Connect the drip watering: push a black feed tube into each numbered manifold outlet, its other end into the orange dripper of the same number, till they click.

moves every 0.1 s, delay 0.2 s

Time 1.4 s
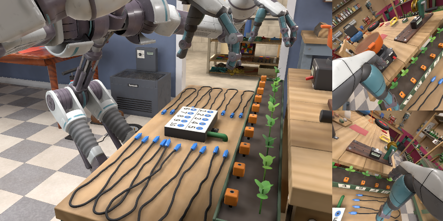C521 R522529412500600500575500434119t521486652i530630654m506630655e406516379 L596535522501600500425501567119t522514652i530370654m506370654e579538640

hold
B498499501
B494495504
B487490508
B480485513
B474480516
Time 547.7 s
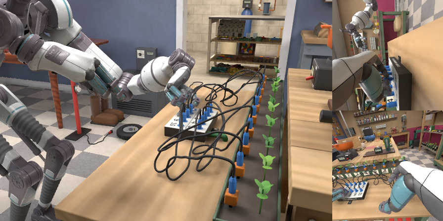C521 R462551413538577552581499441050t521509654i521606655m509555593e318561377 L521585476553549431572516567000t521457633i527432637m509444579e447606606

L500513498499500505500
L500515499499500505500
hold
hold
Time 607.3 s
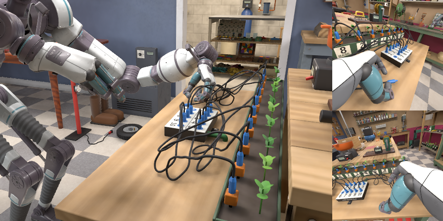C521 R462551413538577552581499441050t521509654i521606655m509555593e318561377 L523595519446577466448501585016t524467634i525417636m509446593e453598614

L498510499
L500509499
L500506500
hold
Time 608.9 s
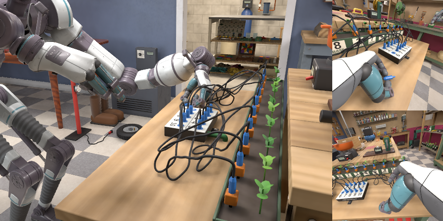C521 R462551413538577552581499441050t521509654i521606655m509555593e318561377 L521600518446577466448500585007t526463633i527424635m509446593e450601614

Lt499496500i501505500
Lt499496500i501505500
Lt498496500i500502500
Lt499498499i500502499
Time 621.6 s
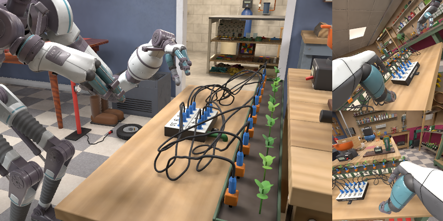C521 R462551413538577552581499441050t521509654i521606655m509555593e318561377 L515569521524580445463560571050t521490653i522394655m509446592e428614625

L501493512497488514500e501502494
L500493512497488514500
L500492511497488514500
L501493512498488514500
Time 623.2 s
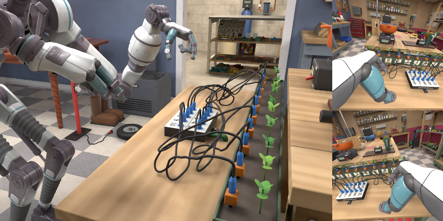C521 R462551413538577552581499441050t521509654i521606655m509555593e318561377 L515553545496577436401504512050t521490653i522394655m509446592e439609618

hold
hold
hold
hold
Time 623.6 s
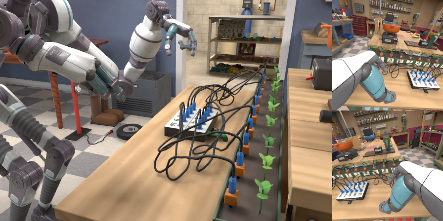C521 R462551413538577552581499441050t521509654i521606655m509555593e318561377 L515551548495577436401501510050t521490653i522394655m509446592e441607623

hold
hold
hold
hold
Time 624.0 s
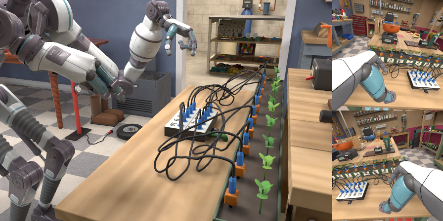C521 R462551413538577552581499441050t521509654i521606655m509555593e318561377 L515551548495577436401501510050t521490653i522394655m509446592e441607623

hold
hold
hold
hold
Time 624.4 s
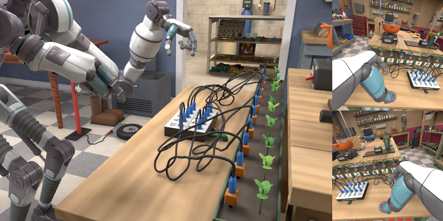C521 R462551413538577552581499441050t521509654i521606655m509555593e318561377 L515551548495577436401501510050t521490653i522394655m509446592e441607623

done
